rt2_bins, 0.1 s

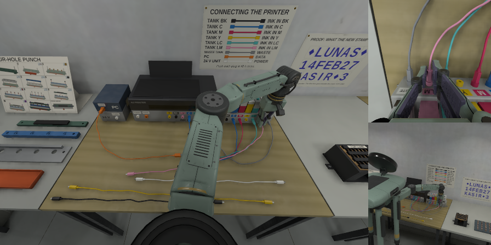R 765 -391 44, 0 0 -100, -1 100 0, 11. Base. Head 0 45. Camera 238 0 570, 71 0 -71, 0 -100 0

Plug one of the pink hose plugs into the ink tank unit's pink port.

0 128 128 128 128 127 128 208 128 128 128 128 128
